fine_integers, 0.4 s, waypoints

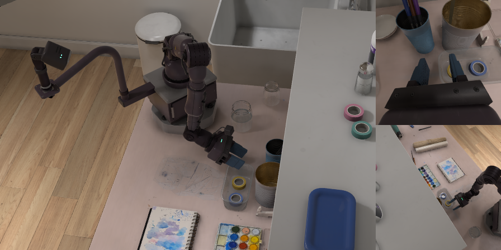R 366 -12 85, 65 57 -50, 70 -71 11, 46. Camera 1468 -788 1639, -61 33 -72, 54 84 -8
36625,-1181,8475,-22768,-10132,-13784,4551

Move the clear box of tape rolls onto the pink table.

34509,-3141,15637,-22776,-10157,-13777,4551
